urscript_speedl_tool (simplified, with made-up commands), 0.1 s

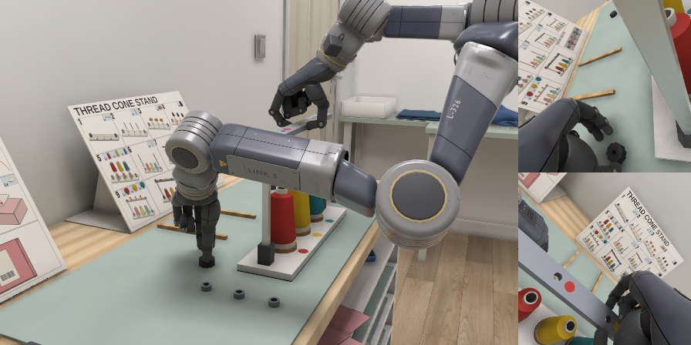R 77 152 902, 6 99 14, -92 0 39, 14, tips 17 26 107, 17 67 109, 6 45 63, -10 43 56, -22 41 51. L -89 334 779, 0 100 0, 15 0 -99, 36, tips 15 -22 125, 24 -73 126, 6 -72 125, -10 -40 66, -22 -39 60. Base. Camera 372, 0 25 97, 100 0 0

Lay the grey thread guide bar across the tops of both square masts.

right: speedl(in_tool([0.000, 0.001, -0.023, 0.00, 0.00, 0.00]), a=5)
right: rq_move(212)
right: set_thumb([0.000, 0.000, 0.000])
right: set_index([0.000, 0.002, -0.009])
right: set_middle([0.000, 0.000, 0.000])
right: set_ring([0.000, 0.000, 0.000])
right: set_little([0.000, 0.000, 0.000])
left: speedl(in_tool([-0.001, -0.001, 0.042, 0.00, 0.00, 0.00]), a=5)
left: rq_move(177)
left: set_thumb([-0.001, -0.036, -0.005])
left: set_index([0.000, 0.035, -0.005])
left: set_middle([0.000, 0.026, -0.004])
left: set_ring([0.000, 0.000, 0.000])
left: set_little([0.000, 0.000, 0.000])
set_base([0.000, 0.000, 0.00])
